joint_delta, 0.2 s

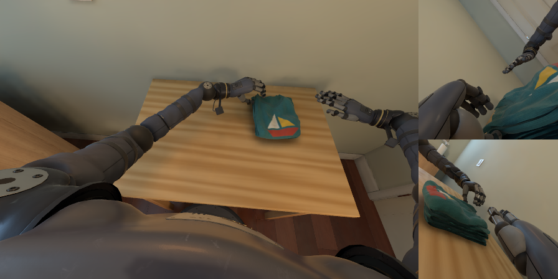R joints 52 45 -48 34 -40 83 77, 604 -363 825, 21 55 -81, 28 76 59, 28, tips 55 104 74, 27 143 97, 4 150 107, -18 145 98, -40 123 85. L joints 42 13 -46 66 117 -36 -81, 626 -80 848, 26 -69 -68, -25 63 -74, 35, tips 15 -22 124, 21 -71 125, 4 -71 125, -12 -72 121, -28 -74 109. Torso joints 647. Camera 115 14 1341, 48 11 -87, 22 -98 0

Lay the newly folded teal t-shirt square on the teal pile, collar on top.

R500500500500500500500499t500500500i500499501m500503496r500500500l500500500 L520510468507474514549493t500497500i500504500m500505500r500505500l500505500
